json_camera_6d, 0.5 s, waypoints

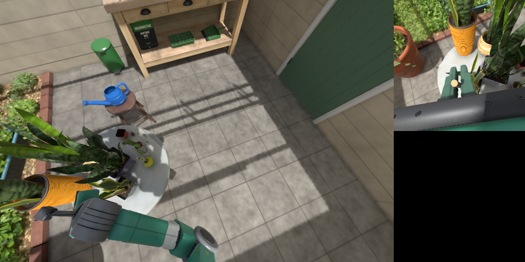R -399 254 439, -77 23 60, -6 -96 29, 7. Camera 1521, 0 -36 -93
{"arm": {"position": [-0.399, 0.254, 0.439], "rotation": [-0.639, -0.185, -0.747, -0.057, -0.956, 0.286], "gripper": 0.007}}

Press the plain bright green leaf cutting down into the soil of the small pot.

{"arm": {"position": [-0.399, 0.254, 0.439], "rotation": [-0.639, -0.186, -0.746, -0.057, -0.956, 0.287], "gripper": 0.055}}
